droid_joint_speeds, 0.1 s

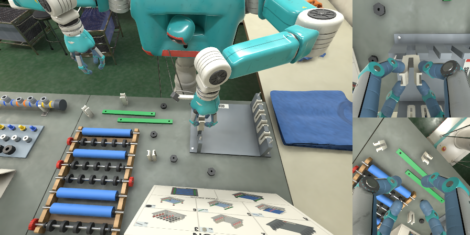R joints 79 84 -52 125 109 -99 -28, 359 -308 1016, 0 0 -100, 0 100 0, 41, tips 0 -27 123, 27 0 123, 0 27 123, -27 0 123. L joints 94 37 -78 86 -83 86 -66, 494 85 930, 0 -2 -100, -69 -73 1, 31, tips 0 22 123, 21 0 123, 0 -22 123, -20 0 123. Torso joints 382. Base. Camera 823 50 1417, -56 -8 -83, -11 99 -3

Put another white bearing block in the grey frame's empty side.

[0.00, 0.00, 0.00, 0.01, 0.00, 0.00, 0.00, 0.68, 0.000, 0.000, 0.000, 0.000, 0.000, 0.000, 0.000, 0.000, 0.000, 0.000, 0.000, 0.000, 0.00, 0.00, -0.02, 0.01, -0.02, 0.00, 0.05, 0.88, 0.000, 0.000, 0.000, 0.000, 0.000, 0.000, 0.000, 0.000, 0.000, 0.000, 0.000, 0.000, 0.000, 0.000, 0.000, 0.00]
